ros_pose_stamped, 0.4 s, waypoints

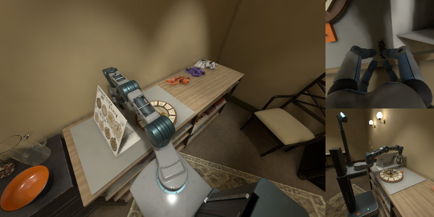R 755 -53 911, 0 0 -100, 82 58 0, 28, tips 0 -24 157, 24 0 158, 0 24 158, -23 0 157. Base. Head -41 48. Camera 0 112 1566, 51 -44 -74, -65 -76 0
pose: {position: {x: 0.7554, y: -0.0531, z: 0.9115}, orientation: {x: 0.460, y: 0.888, z: 0.002, w: 0.001}}
gripper: {position: 0.0285}
thumb: {thumb_x: 0.0000, thumb_y: -0.0239, thumb_z: 0.1573}
index: {index_x: 0.0235, index_y: 0.0000, index_z: 0.1577}
middle: {middle_x: 0.0000, middle_y: 0.0236, middle_z: 0.1577}
ring: {ring_x: -0.0232, ring_y: 0.0000, ring_z: 0.1574}
base: {forward: 0.0000, left: 0.0000, turn_left: 0.000}
head: {pan: -0.708, tilt: 0.838}

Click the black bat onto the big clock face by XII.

pose: {position: {x: 0.7679, y: -0.0462, z: 0.8891}, orientation: {x: 0.387, y: 0.922, z: 0.001, w: 0.001}}
thumb: {thumb_x: 0.0000, thumb_y: -0.0239, thumb_z: 0.1580}
index: {index_x: 0.0234, index_y: 0.0000, index_z: 0.1578}
middle: {middle_x: 0.0000, middle_y: 0.0237, middle_z: 0.1579}
ring: {ring_x: -0.0236, ring_y: 0.0000, ring_z: 0.1576}
base: {forward: 0.0002, left: 0.0000, turn_left: 0.000}
